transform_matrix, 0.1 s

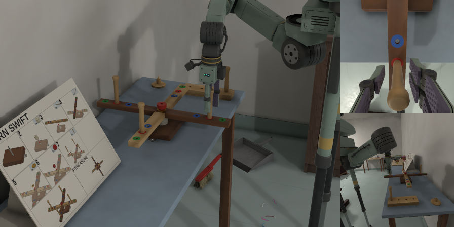R 480 191 120, 1 -1 -100, 5 -100 1, 41. Base. Camera -57 1765 898, 36 -82 -44, -92 -39 -1
matrix: 0.999 0.045 0.008 0.480 0.045 -0.999 -0.012 0.191 0.007 0.012 -1.000 0.120; gripper: 0.041
base: 0.000 0.000 0.000

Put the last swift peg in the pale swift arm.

matrix: 0.999 0.045 0.007 0.480 0.045 -0.999 -0.011 0.191 0.006 0.012 -1.000 0.134
